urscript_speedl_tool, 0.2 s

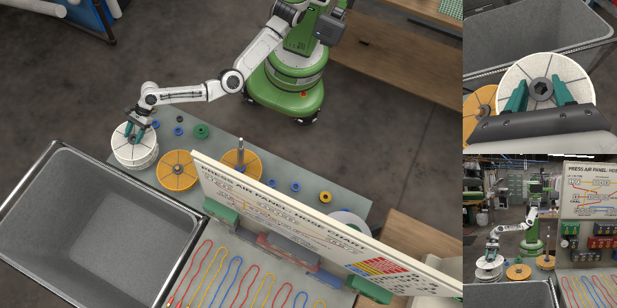R -451 1367 623, -44 62 -66, -83 0 55, 49. Base. Camera 1548, -1 93 37, 100 1 0

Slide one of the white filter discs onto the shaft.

speedl(in_tool([0.097, -0.146, -0.148, 0.00, 0.00, 0.00]), a=5)
rq_move(150)
set_base([0.000, 0.000, 0.00])
